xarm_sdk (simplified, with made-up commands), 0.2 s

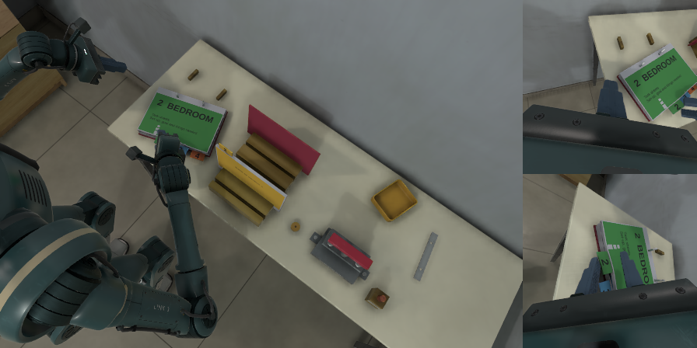R 394 -50 853, 40 68 -61, 69 21 69, 34. L 481 139 923, 62 -33 -71, -47 -89 1, 0. Base. Camera 185 -458 1755, 30 14 -94, 57 -82 6
right.set_servo_cartesian([394.4, -50.1, 852.5, 131.8, -22.8, 130.3])
right.set_gripper_position(261)
left.set_servo_cartesian([481.2, 139.0, 922.9, 179.4, -44.6, -27.3])
left.set_gripper_position(0)
base.move(0.0, 0.0, 0.0)

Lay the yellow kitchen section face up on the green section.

right.set_servo_cartesian([378.1, -53.2, 879.4, 140.0, -26.3, 125.4])
left.set_servo_cartesian([481.4, 139.2, 922.8, 179.4, -44.6, -27.3])
left.set_gripper_position(4)
base.move(0.0, -0.1, 0.0)
